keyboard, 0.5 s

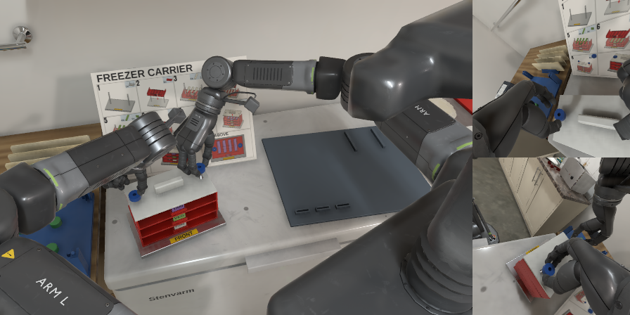R -86 625 620, 0 100 0, -63 0 -78, 19, tips 15 29 124, 24 63 126, 6 64 125, -10 43 56, -22 42 51. L -231 615 549, 0 100 0, 88 0 -48, 32, tips 15 -23 125, 23 -70 126, 6 -70 126, -10 -40 66, -22 -39 60. Base. Camera 782, 0 69 72, 100 0 0

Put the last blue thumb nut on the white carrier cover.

R> d1 f12 x15 L> x1
